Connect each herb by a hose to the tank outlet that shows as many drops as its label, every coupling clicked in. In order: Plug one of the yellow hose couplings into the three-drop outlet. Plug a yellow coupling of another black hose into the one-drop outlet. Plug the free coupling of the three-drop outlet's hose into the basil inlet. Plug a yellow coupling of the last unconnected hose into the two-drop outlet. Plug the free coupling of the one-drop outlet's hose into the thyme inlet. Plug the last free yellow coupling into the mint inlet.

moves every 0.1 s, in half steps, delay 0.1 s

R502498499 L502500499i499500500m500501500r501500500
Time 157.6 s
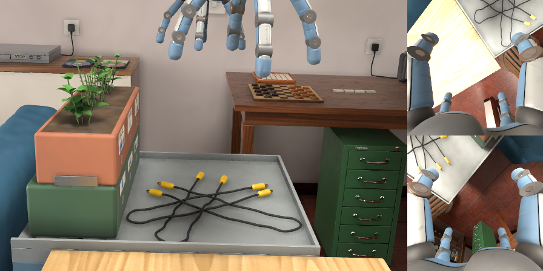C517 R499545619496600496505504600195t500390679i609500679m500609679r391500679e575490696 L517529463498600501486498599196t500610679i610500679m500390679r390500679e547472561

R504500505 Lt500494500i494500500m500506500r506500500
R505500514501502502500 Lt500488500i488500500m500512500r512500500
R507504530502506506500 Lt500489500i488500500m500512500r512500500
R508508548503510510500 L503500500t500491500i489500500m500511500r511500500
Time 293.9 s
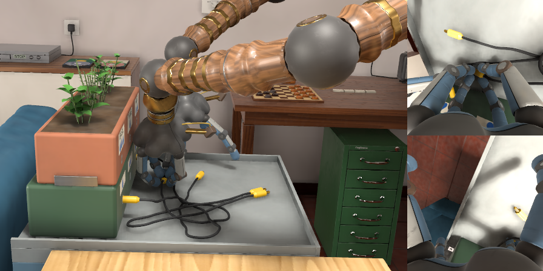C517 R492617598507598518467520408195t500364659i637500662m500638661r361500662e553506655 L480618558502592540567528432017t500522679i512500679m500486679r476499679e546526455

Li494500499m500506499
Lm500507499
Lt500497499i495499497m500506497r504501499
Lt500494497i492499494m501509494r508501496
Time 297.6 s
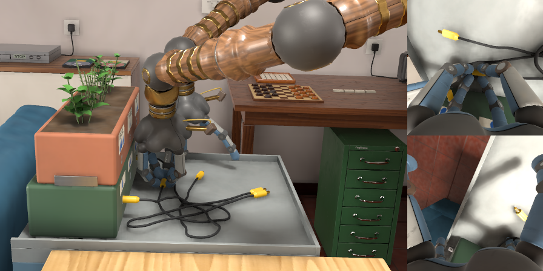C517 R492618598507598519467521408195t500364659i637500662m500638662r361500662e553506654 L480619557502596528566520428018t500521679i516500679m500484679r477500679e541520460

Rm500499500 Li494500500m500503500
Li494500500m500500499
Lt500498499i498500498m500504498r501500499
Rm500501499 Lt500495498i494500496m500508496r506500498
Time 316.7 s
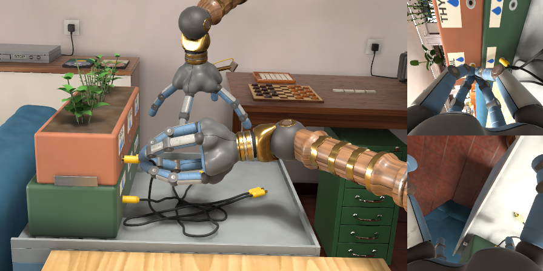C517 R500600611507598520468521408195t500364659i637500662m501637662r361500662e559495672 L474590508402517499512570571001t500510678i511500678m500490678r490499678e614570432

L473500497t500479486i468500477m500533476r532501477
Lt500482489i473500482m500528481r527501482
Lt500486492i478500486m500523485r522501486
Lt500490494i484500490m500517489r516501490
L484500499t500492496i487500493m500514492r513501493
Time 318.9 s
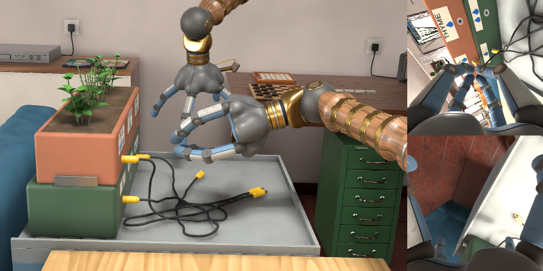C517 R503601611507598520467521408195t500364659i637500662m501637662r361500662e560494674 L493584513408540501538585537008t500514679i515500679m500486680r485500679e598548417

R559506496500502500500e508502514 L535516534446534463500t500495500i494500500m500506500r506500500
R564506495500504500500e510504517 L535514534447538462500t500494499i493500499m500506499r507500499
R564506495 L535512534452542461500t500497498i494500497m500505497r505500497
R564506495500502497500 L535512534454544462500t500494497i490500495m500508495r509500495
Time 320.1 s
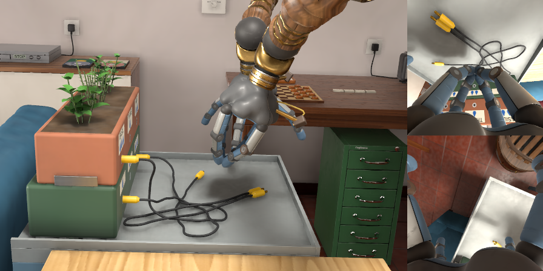C517 R537605608509597521461522411195t500364659i637500662m501637662r361500662e565496683 L516598533470595505544519412002t500510680i511500681m500489680r488500680e548487437

L529532533491562464500i492499496
R502498499 L530538530495560466500
L527540527497554472500m499507496
L520542520500540480500
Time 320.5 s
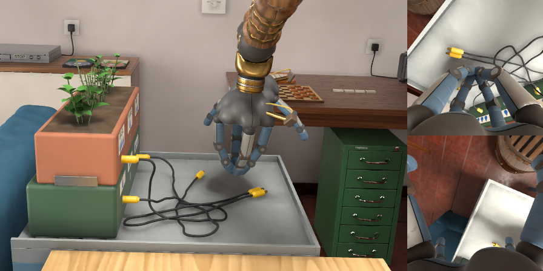C517 R538605608509597521462523410195t500364659i637500662m501637662r361500662e565496683 L524606540497600506503506400002t500510680i511499681m500489680r488500680e541486447

L512540513501524487500t500496497e485530531
L509532506500512493500i493499496m500507496r507500496
L504518502
L503508500
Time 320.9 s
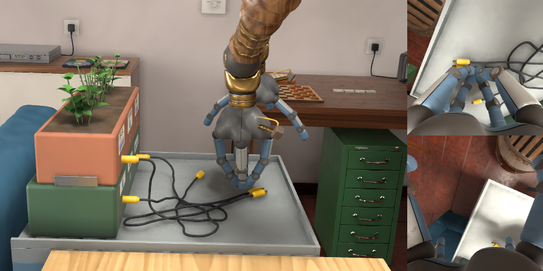C517 R538605608509597521462523410195t500364659i637500662m501637662r361500662e565496683 L526614542507600505487506401003t500511679i511499680m500489680r488500680e540491451

hold
Lm499507496
hold
L500500500i493500496
L498506501m499506496r507501496
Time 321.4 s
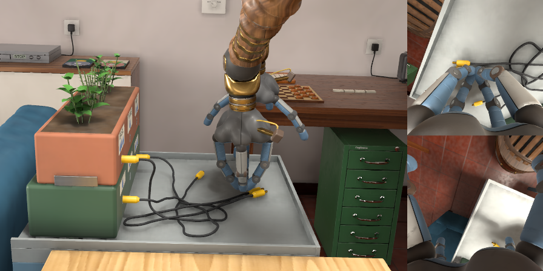C517 R538605608509597521462523410195t500364659i637500662m501637662r361500662e565496683 L526615542507600506487506401003t500511679i511499680m500489680r488500680e540491451

L498512501i494500496
L500516503
L500516503t500496498r506501497
L498514501
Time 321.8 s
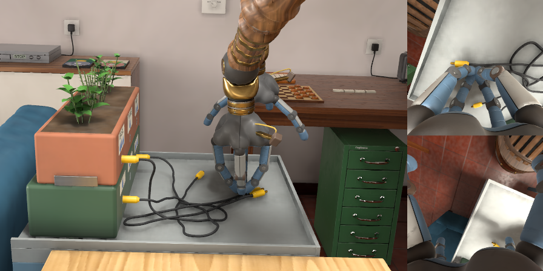C517 R538605608509597521462523410195t500364659i637500662m501637662r361500662e565496683 L526618543507600506487507401003t500511679i511500680m500489679r488500680e539494452

L500510500m500507497r507500497
L501506502500498500500t500490495i485500492m500515492r515500492
R501500502 L501502504500494500500t500484491i476500486m500523486r524500485
R500502503 L494502509500484500500t500482489i474499483m500526483r527500482
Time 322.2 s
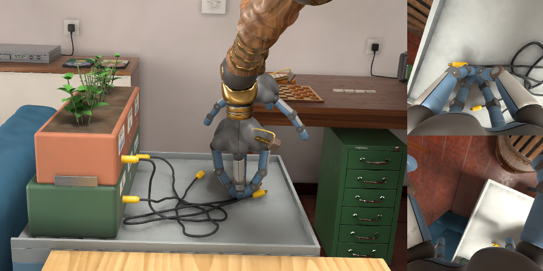C517 R538605608509597521462523410195t500364659i637500662m501637662r361500662e565496683 L525620543507600506489506401001t500510679i510500679m500490679r489500680e539495452

R498504504500498500500 L491502514501476502500i474500483e497512510
R498504507 L486502515501472502500r526500483e497512510
R498502507500498500500 L485502516500470500500i474500483e495512514
R496502505500498500500 L483502515500468500500t500482490i473500483m500526484r527500483
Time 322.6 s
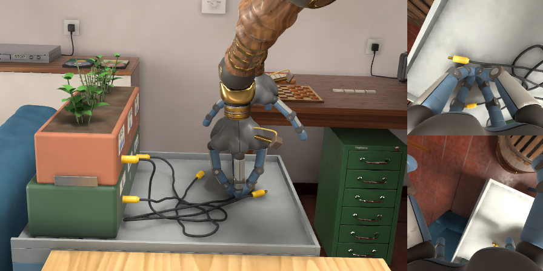C517 R537606609509597521463523410195t500364659i637500662m501637662r361500662e566496684 L523620545506600507506507400000t500509679i510500679m500490679r490500679e539497454

R496504505500496500500 L482502516500466500500
R496504505 L481502514501466502500
R498504507500498500500 L479502513501466502500m500526483
R496504505500498500500 L478502511501466502500e497510510
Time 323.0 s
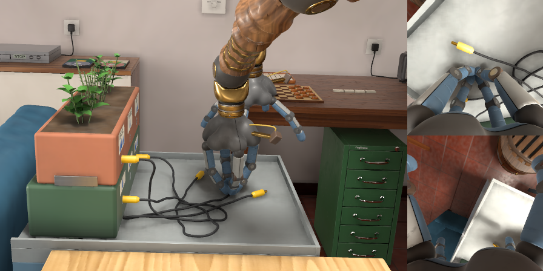C517 R536607610509597521465523409195t500364659i637500662m501637662r361500662e566497684 L519620548504600508531506405000t500509679i510500680m500490680r490500680e539500454

R495504504501498502500 L477502509500468500500
R496504498501498502500 L482502506500476500500
R498506491498498501500 L491500504501486502500t500483489r526500482
R498506487498498501500 L497498502t500491493i483500488m500516488r517500488
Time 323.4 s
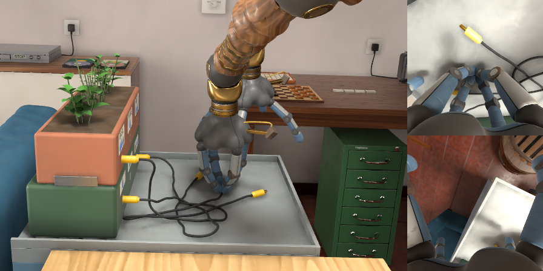C517 R535608610508597521466523409195t500364659i637500662m501637662r361500662e565497683 L514620550503600509549506413000t500509679i510500680m500490680r490500680e538500456

R498506484500498500500e487506479 L501494502t500506498i502500496m500497496r498500496
R498506484e486504478 L504490502t500519501i515500499m500484499r485500499
R497506485500498500500 L505488504504500499500t500516501i517500500m500484501r484500500
R497506485 L509490508510502497500t500512501m500486502
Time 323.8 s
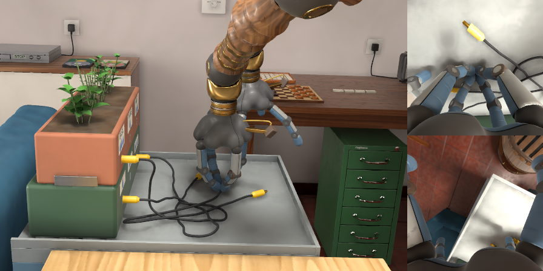C517 R534610607508597521467523408195t500364659i637500662m501637662r361500662e563498680 L514619551502600510550507414017t500520679i516500677m500483677r483500677e539500455

R498506484500498500500 L511492515515504497500i507500501
R499506486 L511492519515504497500
R498506487 L510492517515502497500
R497504490498498501500 L509494516514502495500
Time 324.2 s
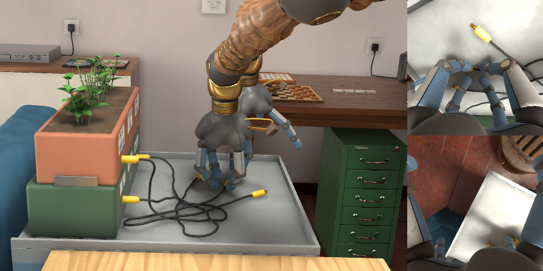C517 R533611603508597521468523408195t500364659i637500662m501637662r361500662e562500677 L516617554505598519549514414035t500527679i527500679m500473679r473500679e541503450

R498504491 L509496516512504496500
L507498517510504497500
L506498515510504497500
L507498512509502498500
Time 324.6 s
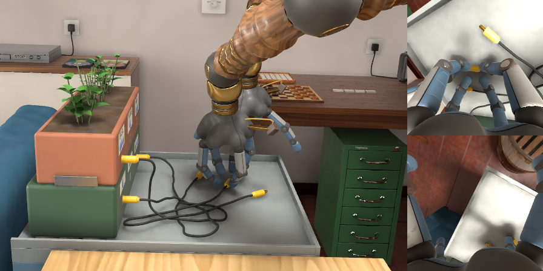C517 R532612602508598521469522408195t500364659i637500662m501637662r361500662e561501676 L518616558509596528547521414035t500527679i527500679m500473679r473500679e543507448

L507498510506502498500e501508502
L505498506
hold
hold
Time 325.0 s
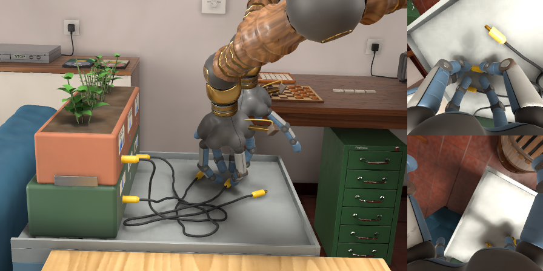C517 R532612602507598521469522408195t500364659i637500662m501637662r361500662e561501676 L518616560510594531546523414035t500527679i527500679m500473679r473500679e544508448

hold
R502502496 L504504502500502500500
R501508492 L505508504
R499510488 L505510504
R500510490 L502508503
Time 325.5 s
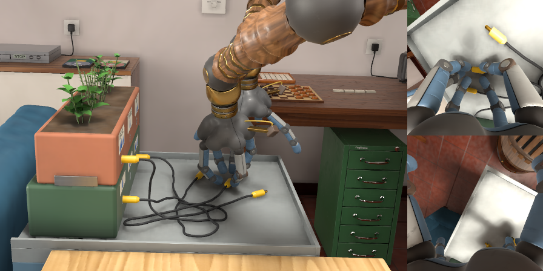C517 R532614600508598521469522407195t500364659i637500662m501637662r361500662e561502674 L519618560511594531545523414035t500527679i527500679m500473679r473500679e544509448

R501508494501500502500 L501504502
R502508499
R502508503
R504510505m499502499
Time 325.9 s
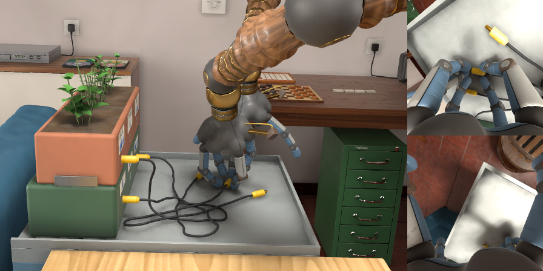C517 R532616599507597521469522408195t500364659i637500662m501637662r361500662e560503673 L519619560511594531545523414035t500527679i527500679m500473679r473500679e543509449

L503500500
R504504502m499502499
hold
Lt500495500i495500500m500505500r505500500
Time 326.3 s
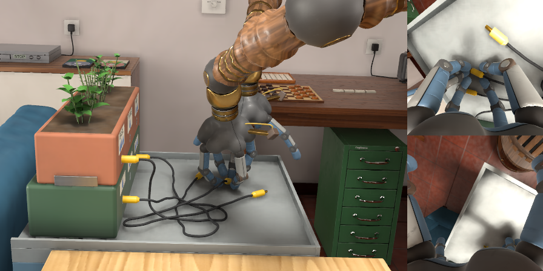C517 R532617600507598520469521407195t500364659i637500662m500639661r361500662e561504674 L519619560511594531545523414035t500527679i527500679m500473679r473500679e544510449

hold
Lt500495500i495500500m500505500r505500500
Lt500495500i494500500m500506500r506500500
Lt500499500i495500500m500505500r501500500
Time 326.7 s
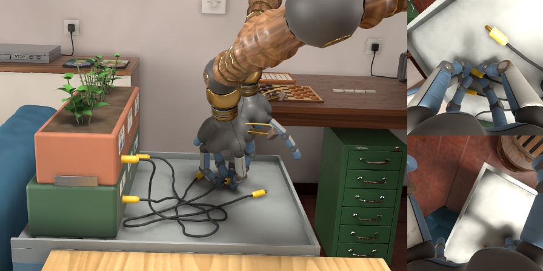C517 R532617600507598520469521407195t500364659i637500662m500639661r361500662e561504674 L519619560511594531545523414025t500522679i522500679m500477679r477500679e544510449

Li494500500m500506500
Li494500500m500506500
Li494500500m500506500
Rm500499500 Li494500499m500506499
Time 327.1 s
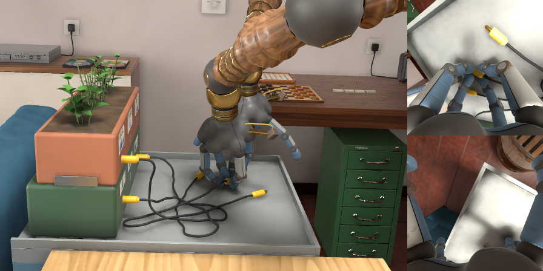C517 R532617600507598520469521407195t500364659i637500662m500639661r361500662e561504674 L519619560511594531545523414019t500522679i516500680m500484680r477500680e544510449

Li498500499m500507499
Lt500497499i496500498m500504498r505500498
Lt500494497i491500495m500508495r510500495
Lt500491495i487500493m500511492r514500493
